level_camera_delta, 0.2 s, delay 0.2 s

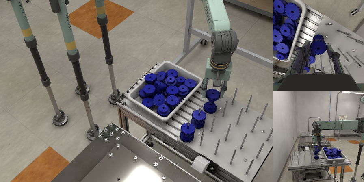R 250 902 769, 1 100 0, 97 -1 -23, 50. Base. Camera 1016, -3 75 66, 100 4 0

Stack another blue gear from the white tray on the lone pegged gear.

R500537500500500500491 B500500500
